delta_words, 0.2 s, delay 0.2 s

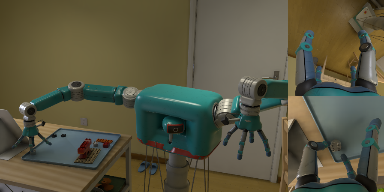R -598 735 1481, 0 100 0, 23 0 -97, 41, tips 0 -27 123, 92 0 112, 0 27 123, -95 0 110. L 350 470 944, 0 100 0, -84 0 55, 126, tips 0 73 123, 73 0 123, 0 -73 123, -73 0 123. Base. Camera 779, 0 29 96, 100 0 0

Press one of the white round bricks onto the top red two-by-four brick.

R down 20 near 1 tipaway 0 close 1t500501500i504500496m500500500r498500497 L right 0 B500500500
